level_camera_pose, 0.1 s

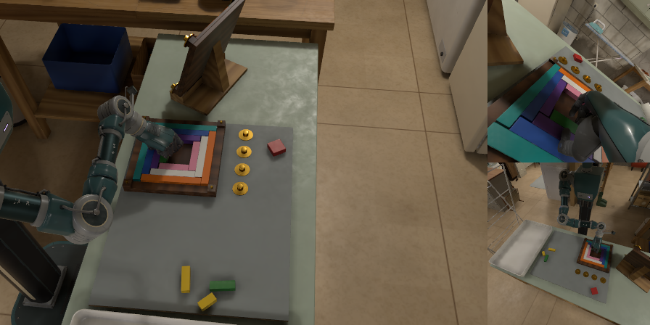R -243 1106 853, 1 100 4, 100 -1 -7, 14, tips 17 27 106, 17 67 108, 7 44 73, -10 40 65, -22 40 58. Base. Camera 1144, 0 81 59, 100 1 0
R439777463501600504600499493014t500500500i500500500m500500500r500500500l500500500 B500500500

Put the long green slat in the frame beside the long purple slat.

R439776463501600504600499493014t500499500i500501499r500499501l500500501
